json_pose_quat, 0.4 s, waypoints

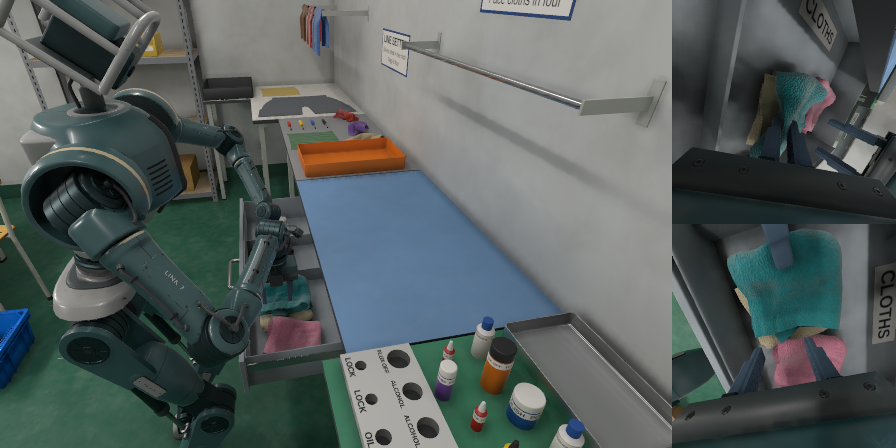R 342 -64 771, -1 4 -100, 100 -1 -1, 56. L 365 50 740, 9 -73 -68, 9 -67 73, 10. Base. Camera 327 -861 1472, 18 83 -52, 98 -22 0
{"right": {"position": [0.342, -0.064, 0.771], "rotation": [0.020, -0.710, -0.704, -0.011], "gripper": 0.056}, "left": {"position": [0.365, 0.050, 0.740], "rotation": [0.400, 0.915, 0.057, 0.022], "gripper": 0.010}, "base": [0.000, 0.000, 0.000]}

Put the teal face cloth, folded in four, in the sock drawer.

{"right": {"position": [0.344, -0.062, 0.713], "rotation": [0.023, -0.710, -0.703, -0.014]}, "left": {"rotation": [0.400, 0.914, 0.056, 0.022], "gripper": 0.008}}
